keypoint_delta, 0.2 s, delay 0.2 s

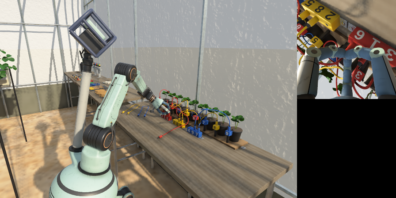R 153 501 1260, 76 64 -10, -13 30 95, 0, tips 0 -9 134, 5 2 131, -7 6 135. Base. Camera 561, 0 30 96, 100 1 0

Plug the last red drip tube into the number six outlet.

R500503500500500500500500500t500501496i500500496m504495491 B500500500
